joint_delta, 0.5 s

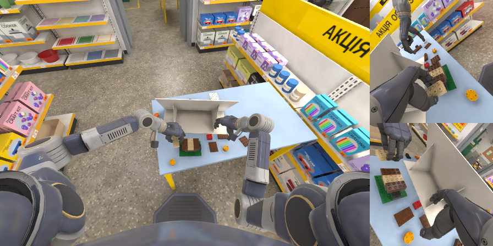R joints 15 9 -2 100 27 -83 -45, 462 -201 892, 0 0 -100, 82 58 0, 76, tips 15 1 124, 24 92 125, 6 92 125, -10 40 66, -21 39 59. L joints 46 58 -104 91 79 -47 -36, 422 49 875, 0 0 -100, -20 98 0, 25, tips 13 -26 124, 24 -66 125, 5 -66 125, -10 -43 56, -22 -42 51. Torso joints 664. Base. Head 0 56. Camera 104 1 1513, 56 0 -83, 0 -100 0

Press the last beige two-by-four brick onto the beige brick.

R500500500501500500501499t500500500i500500500m500500500r500500499l500500500 L315511568417537478477485t505465486i497517494m500518492r500500500l501501501 B500500500
